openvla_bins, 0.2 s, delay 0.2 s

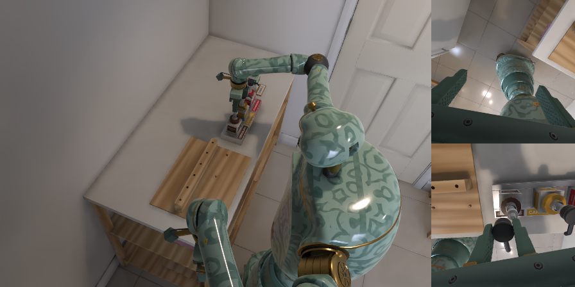R 88 -162 1530, -3 64 77, 23 -74 63, 30. L -23 288 905, -3 63 78, 15 -76 63, 110. Base. Camera 1292, 3 -63 -77

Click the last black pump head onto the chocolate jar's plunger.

128 129 130 128 131 132 0 128 128 128 128 128 128 255 128 128 128
